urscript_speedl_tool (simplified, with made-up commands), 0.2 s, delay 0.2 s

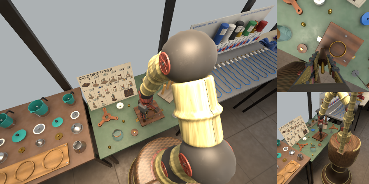R 48 826 382, 2 100 -2, 59 0 81, 23. Base. Head -23 55. Camera 961, 0 82 57, 100 0 0

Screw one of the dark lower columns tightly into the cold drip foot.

speedl(in_tool([0.000, 0.000, 0.000, 0.08, 0.01, 2.08]), a=5)
rq_move(229)
set_base([0.000, 0.000, 0.00])
set_head([0.00, 0.00])
